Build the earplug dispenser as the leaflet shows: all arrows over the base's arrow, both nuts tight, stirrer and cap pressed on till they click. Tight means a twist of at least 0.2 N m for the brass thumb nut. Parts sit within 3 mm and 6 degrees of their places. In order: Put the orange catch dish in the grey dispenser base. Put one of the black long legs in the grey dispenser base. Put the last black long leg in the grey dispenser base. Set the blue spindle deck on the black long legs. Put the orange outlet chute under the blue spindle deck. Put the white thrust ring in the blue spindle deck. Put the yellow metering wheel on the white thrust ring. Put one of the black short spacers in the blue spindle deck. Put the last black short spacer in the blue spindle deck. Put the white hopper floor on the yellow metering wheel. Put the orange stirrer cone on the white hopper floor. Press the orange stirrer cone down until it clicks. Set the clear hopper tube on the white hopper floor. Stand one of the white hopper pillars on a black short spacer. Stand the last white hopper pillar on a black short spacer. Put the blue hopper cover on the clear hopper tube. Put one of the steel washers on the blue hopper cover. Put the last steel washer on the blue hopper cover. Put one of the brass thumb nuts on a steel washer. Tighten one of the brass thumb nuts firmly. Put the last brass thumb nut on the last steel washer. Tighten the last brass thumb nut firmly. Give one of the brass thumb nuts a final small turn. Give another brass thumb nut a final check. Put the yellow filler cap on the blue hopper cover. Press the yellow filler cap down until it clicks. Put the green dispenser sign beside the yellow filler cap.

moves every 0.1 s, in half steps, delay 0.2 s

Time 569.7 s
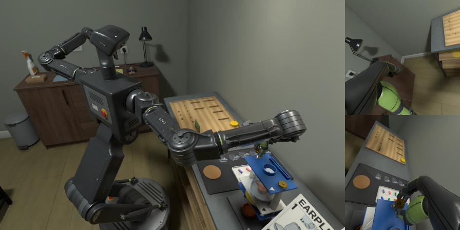C534 R579636385499600500516500599017t515530624i524562626m507561625r490543556l478542551e508606359 L386612597500600500433500426096t515512623i521394624m504394625r487393622l472396602e318593533

R500504504502500500500
hold
hold
hold
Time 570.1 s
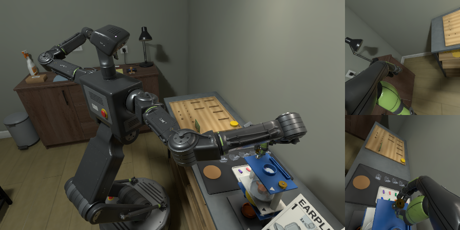C534 R579637385498600502516498599017t515530624i524562626m507561625r490543556l478542551e508607359 L386612597500600500433500426096t515512623i521394624m504394625r487393622l472396602e318593533

R502500502500500502500
hold
R502502502
R500504502
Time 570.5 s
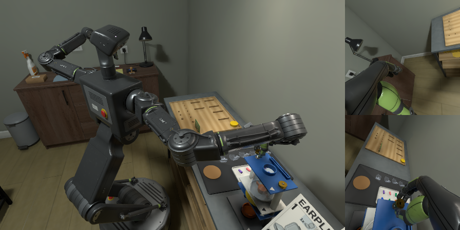C534 R579637385497600502516498599017t515530624i524562626m507561625r490543556l478542551e508607359 L386612597500600500433500426096t515512623i521394624m504394625r487393622l472396602e318593533

R500506504
R500508504
R500508502
R500506502
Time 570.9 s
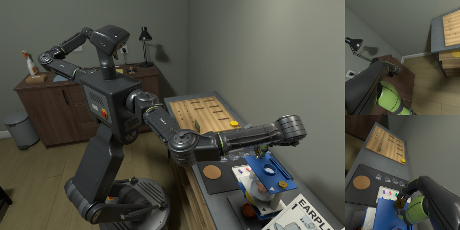C534 R579639385497600502516498599017t515530624i524562626m507561625r490543556l478542551e508607359 L386612597500600500433500426096t515512623i521394624m504394625r487393622l472396602e318593533

R500506502
R500506502
R500504502
R500502502
